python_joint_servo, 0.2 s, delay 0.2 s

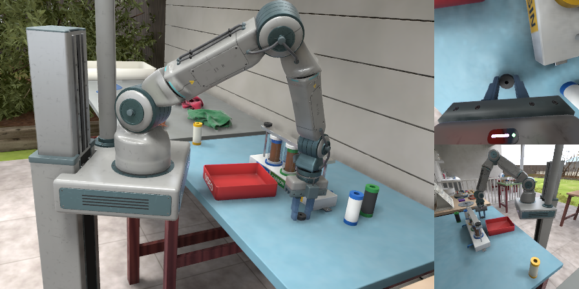R joints 18 51 29 113 -49 29 -59, 514 41 13, -1 0 -100, 97 26 -1, 31. Torso joints 545. Base. Camera 240 -913 557, 1 94 -34, 100 1 7
arm.servo_j([0.313, 0.883, 0.499, 1.979, -0.857, 0.510, -1.023])
arm.gripper.move(0.031)
torso.move(0.545)
base.move(0.000, 0.000, 0.000)

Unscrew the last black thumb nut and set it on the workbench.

arm.servo_j([0.314, 0.879, 0.501, 1.981, -0.854, 0.512, -1.025])
arm.gripper.move(0.045)
